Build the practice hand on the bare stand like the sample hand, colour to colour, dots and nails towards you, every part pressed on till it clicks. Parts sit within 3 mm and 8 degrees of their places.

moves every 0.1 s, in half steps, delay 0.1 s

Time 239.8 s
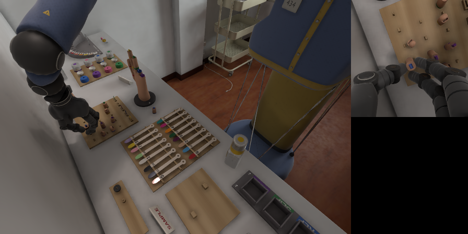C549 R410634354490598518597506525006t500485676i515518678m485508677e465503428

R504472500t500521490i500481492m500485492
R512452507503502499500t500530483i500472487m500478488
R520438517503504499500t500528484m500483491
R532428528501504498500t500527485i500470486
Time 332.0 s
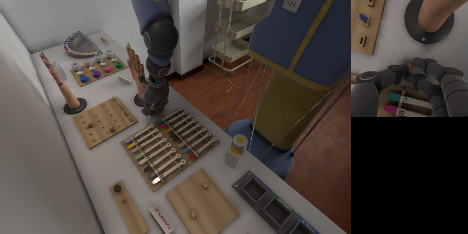C549 R473643383481597518566499575000t500488675i515514678m485497673e463493448

R502502501
hold
hold
R503500499500500500500t500513495i500481492m500494497
R503498499t500499500i500499500m500499500
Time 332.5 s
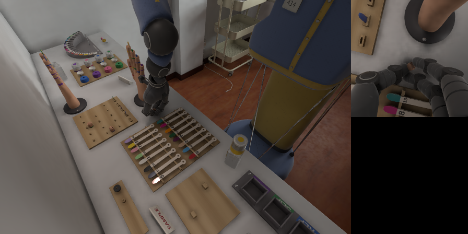C549 R473643383481597518566499575000t500488675i515514678m485497673e462494448

Rt500498500i500501500m500501500
R501496498t500497500i500502500m500502500
R501486498t500496500i500502499m500504499
R503472499t500495500i500504499m500513501
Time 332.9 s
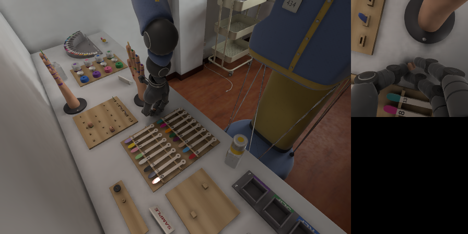C549 R473643383481597518566499575000t500486675i515517679m485499673e462494448

R504458500t500496501i500505500m500516504
R504450500500504500500t500496501i500502500m500515504
R500434500498510499500i500499500m500509503e510462527
R498418503498516496500m500505502e514454540
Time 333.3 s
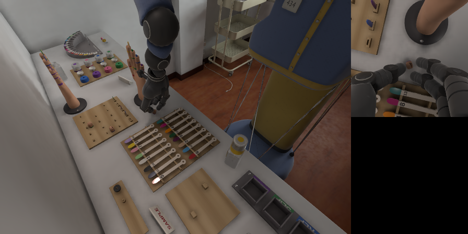C549 R473636383481597518567499575014t500481676i515521678m485514676e464489451

R496408507496522495500i500499500m500503501e513454554
R496408511493526496500e512460563
R494408515493530496500e512464567
R494416515494532494500e511474564
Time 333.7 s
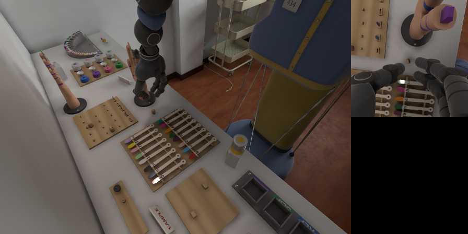C549 R472617384487598516578500563018t500479676i515520678m485519678e467478462

R491422516493532496500e510480566
R492430518493532496500e510484566
R491432520492532498500e510486566
R490434522492532498500e510490566
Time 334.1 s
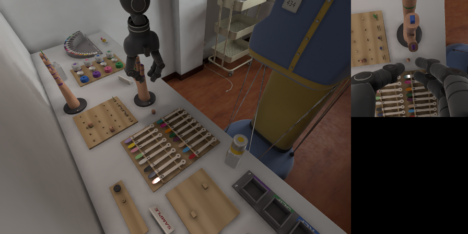C549 R470600388494599512590501543018t500479676i515520678m485519678e470472477

R489438526492528498500e510492566
R487446530494522499500e512494560
R489474523498512499500e506502538
R494502515e497510517
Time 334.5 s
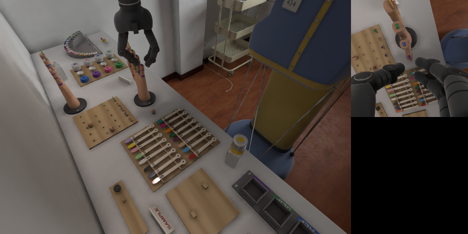C549 R467587394497600507597501523018t500479676i515520678m485519678e472469491

hold
R502502501
hold
hold
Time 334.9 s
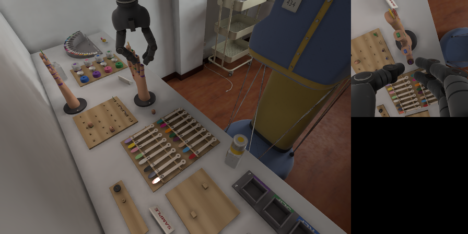C549 R465588396498600507598501521018t500479676i515520678m485519678e472470493

R503502499499492497500
R504510498501484494500t500504499i500497499m500497499
R503518499501488494500t500500501i500501500m500501500
R503520499t500504499i500497499m500497499
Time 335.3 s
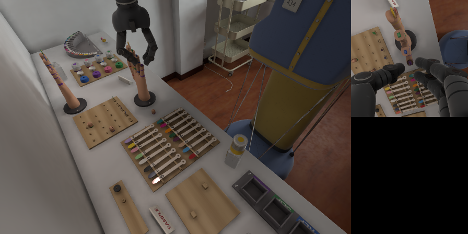C549 R466589396500600508596498527017t500480676i515519678m485519678e472471493

R504520500t500499501i500500501m500500501
R504520500t500499500
R503516499
R503510499
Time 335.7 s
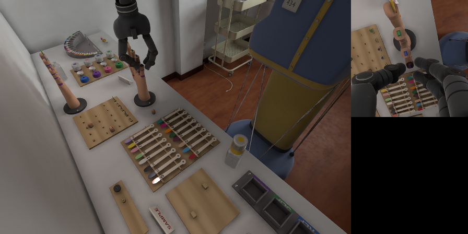C549 R466594396501600508596497529015t500481677i515519678m485518678e470474492

R503504499
hold
hold
Rt500505500i500494500m500494500
hold
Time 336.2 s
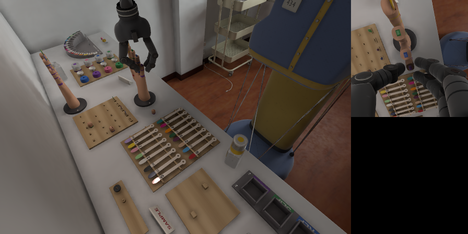C549 R466596396501600508596497529016t500480676i515519678m485518678e469475492

Rt500505500i500494500m500494500
Rt500499500i500499499m500494499
Rt500499500m500494500
Rt500507497i500493497m500496498
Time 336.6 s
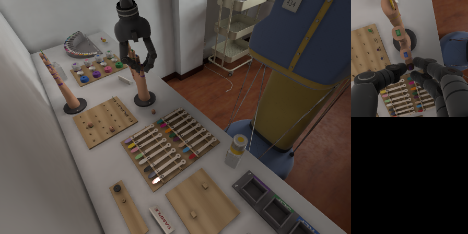C549 R466596396501600508596497529007t500483677i515515679m485511678e469475492

Rt500521491i500483494m500488494
Rt500531484i500474489m500480489
R504496498t500531482i500470486m500480489
R504496498i500468484
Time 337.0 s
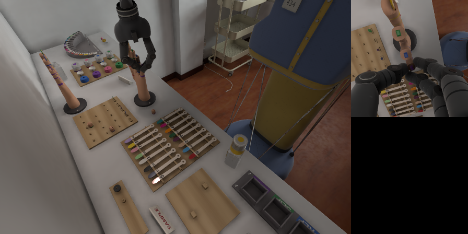C549 R466596396501600508596497529000t500488675i515516679m485500673e469475492

R504496498500502500500i500467484
R501496498502508497500t500528484m500487493
R498496499503514495500e498504496
R498496499501516494500
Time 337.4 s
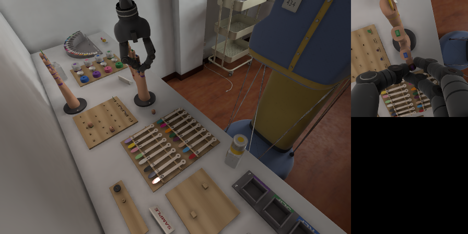C549 R465596396502600508596496526000t500489675i515516679m485498673e469475491

R497496501501516494500
R497498501501516494500
R497498501501516494500
R497498501502516492500
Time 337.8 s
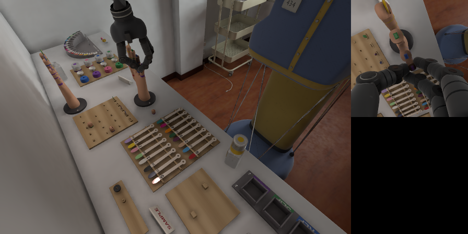C549 R464596396508599509599491514000t500489675i515516679m485498673e469477491

R500500500501514494500
R500504500502508497500
R502506501501504498500
R503510499
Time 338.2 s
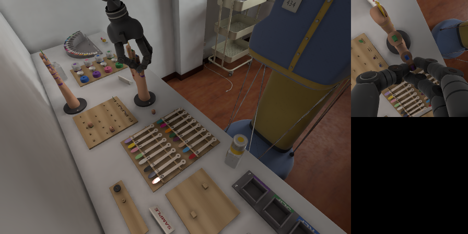C549 R464596396514599509599486505000t500490675i515516679m485498673e468479491

R503512499i500466483
hold
R503510502
hold
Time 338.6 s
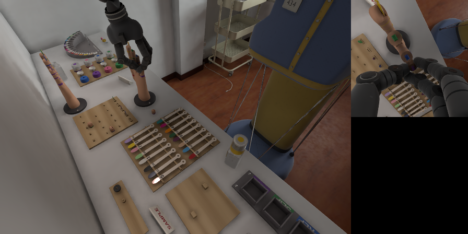C549 R464597396514599509599486504000t500490674i515516679m485498673e467479491

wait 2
R502510504t500526485
hold
R502510504t500520490i500473488m500490495
R503504502t500507497i500490497m500497498
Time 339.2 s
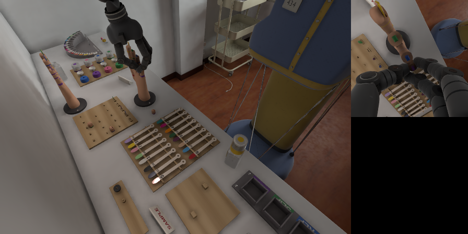C549 R464597396514599509599485504000t500490674i515516679m485498673e467479491

R504498500t500499500i500501500m500501500
R507498500t500498500i500502500m500502500e501498503
R509496501t500497500i500503500m500503500e502496504
R509484501t500497500i500503500m500504500
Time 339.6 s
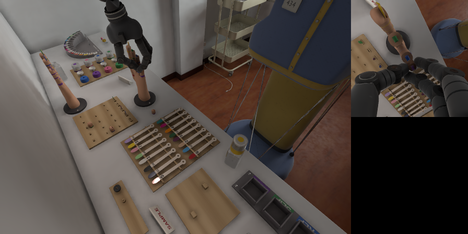C549 R464596396514599509599485504000t500487675i515518679m485500673e468479492

R507470500t500494501i500503499m500513503
R507456495t500493501i500500499m500514504e515466497
R509454489500498500500t500495501i500498499m500512504e526446487
R511470481499488502500t500499501m500507503e520458477
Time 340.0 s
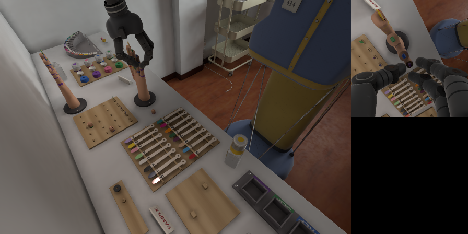C549 R465591396514599509599486504012t500481676i515521679m485510675e470474492

R516494472498476503500m500504501
R516512472497470505500
R514522476495466504500m500502500
R515530479495466504500
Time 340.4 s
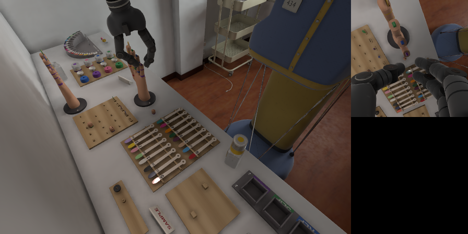C549 R467589391510599509597488519016t500480677i515519678m485517678e473468486

R515536481495466504500e484524484
R514544480495466504500e479534485
R513556482494466503500e480534483
R513572482494466503500e479538481
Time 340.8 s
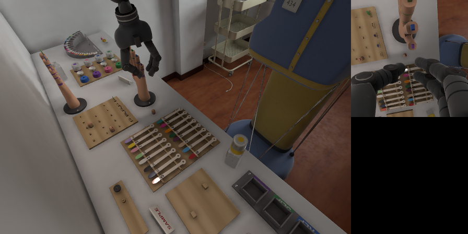C549 R469597387505600508589492544016t500480677i515519678m485519678e470472481

R512586486494466503500e475548479
R509592489495472501500e475552479
R508598491495476501500e472562481
R506592494495482501500e468574491
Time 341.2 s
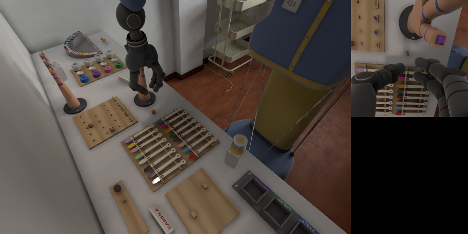C549 R471616384502600506576495565016t500480677i515519678m485519678e465480476

R505580499496488502500e472574493
R503560499497494501500e476568502
R504538498497496501500e480564511
R503516499e488542514
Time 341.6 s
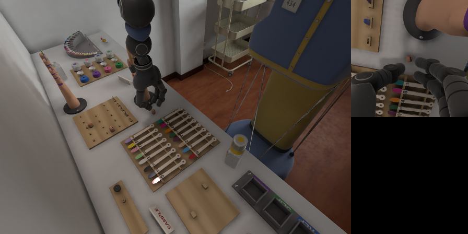C549 R472634383501600504569496572016t500480677i515519678m485519678e460495473

hold
hold
R503498499
hold
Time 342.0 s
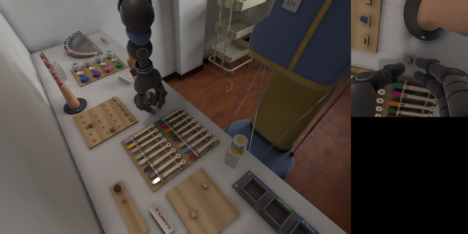C549 R472636383501600503568497573016t500480677i515519678m485519678e458499475

hold
hold
R500498500
hold
R503498499
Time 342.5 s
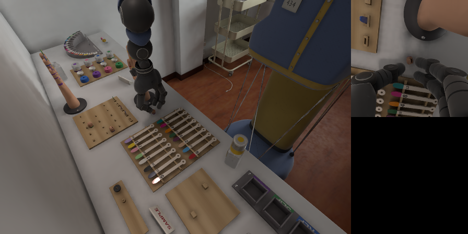C549 R472637383501600503568497573016t500480677i515519678m485519678e458499475

hold
hold
R504506500502502501500
R504514500
R504520498
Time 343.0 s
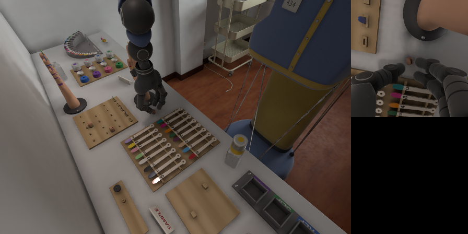C549 R472638383501600504569497572016t500480677i515519678m485519678e458500474

R504522498
R504518500
R502510501
R503502499
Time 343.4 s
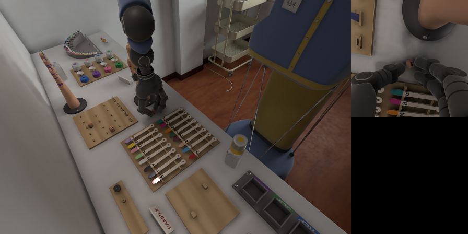C549 R472643383501600504569497572016t500480677i515519678m485519678e457503473

hold
Rt500504500i500496500m500496500
Rt500505500i500495500m500495500
Rt500505500i500495500m500495500
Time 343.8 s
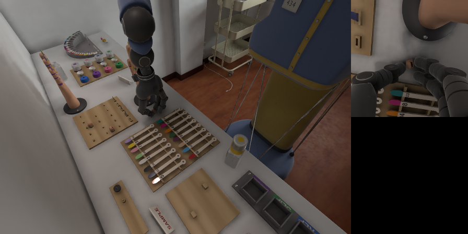C549 R472643383501600504569497572012t500482677i515517678m485517678e457504472

Rt500505500i500495500m500495500
Rt500500499i500500499m500495500
Rt500499499i500500499m500495500
Rm500495500
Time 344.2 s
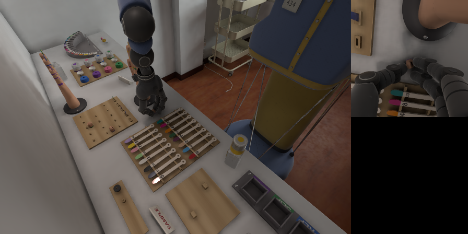C549 R472643383500600504569497572007t500484677i515516678m485511678e457503472

Rt500514495i500489496m500492496
Rt500527488i500479492m500484491
Rt500533481i500472487m500479487
Rt500529483i500469485m500484491
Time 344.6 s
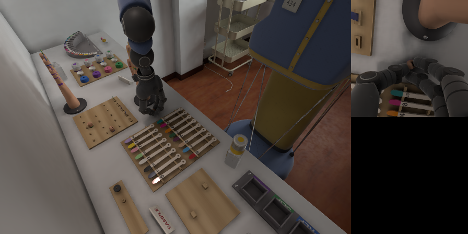C549 R472643383501600504569497572000t500490675i515517679m485501674e457504472

Rt500527484i500467484
R502496501t500526485
R502488501
R503476499
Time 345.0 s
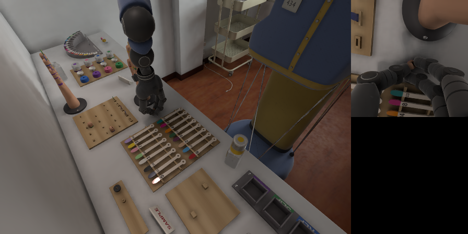C549 R472643383501600504569497572000t500491674i515517679m485500673e457503473

R503460499
R503444499e509468512
R503424499501504498500e514456515
R500408500503508499500e517450519
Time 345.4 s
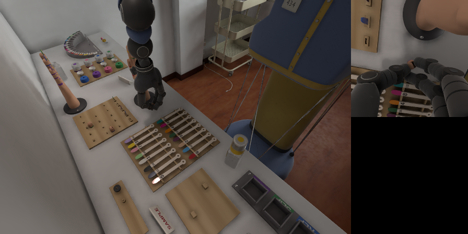C549 R472633383501600503569497572000t500491674i515517679m485500673e458499475

R498400503503510499500e519450523
R497396505503512499500e521448524
R497398510504516500500i500466483e521450524
R496396511505520499500e522452522
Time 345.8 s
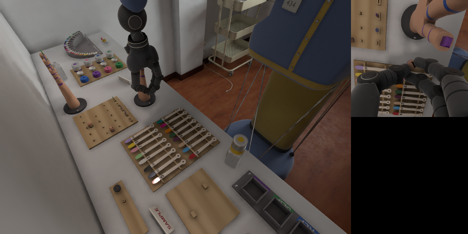C549 R471611384501600505575496566000t500491674i515517679m485500673e463487480

R492400514505524499500e522456522
R489406519506528497500e523456520
R490420522506530497500e531444514
R487436522506532497500e538432506
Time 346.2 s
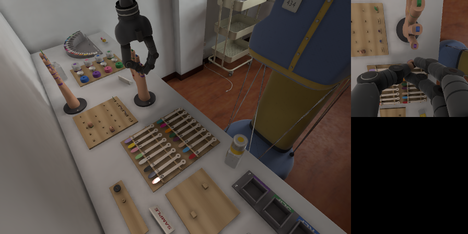C549 R469591388504600507586493550000t500491674i515517679m485500673e468476485

R486456524506534497500t500525486e533444503
R486472524506534497500e517474507
R489498523506532497500e499506509
R490516522506530497500e489522507
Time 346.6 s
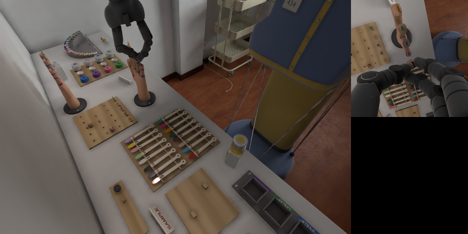C549 R466583394509599510596489526000t500491674i515517679m485500673e475464488

R493524512504524498500e485524503
R500524504503514499500
R504514500503506499500
R505504499500502500500i500465482
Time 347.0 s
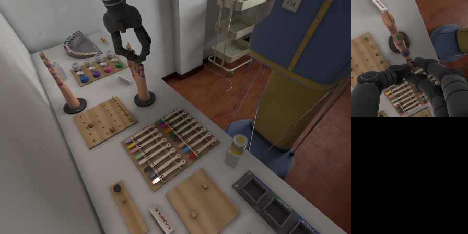C549 R464588396512599511598486511000t500491674i515517679m485500673e473468489

hold
hold
hold
hold
hold
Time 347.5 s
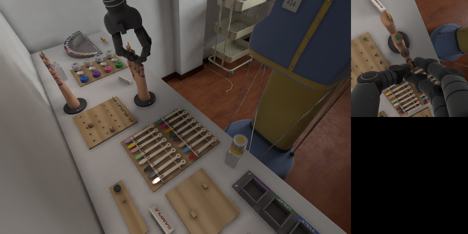C549 R464588396513599511598486511000t500491674i515517679m485500673e472469489

R504496498
hold
hold
hold
R504498498508500507500
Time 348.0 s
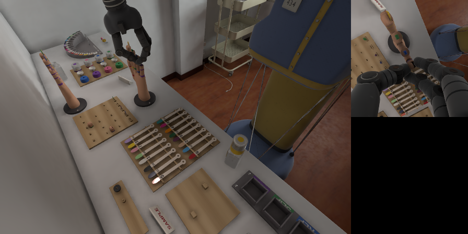C549 R464588396513599511598486511000t500491674i515517679m485500673e472468489

R506500494515500511500t500524487i500465481
R507504492513500510500
R505506496
R502508501503492502500
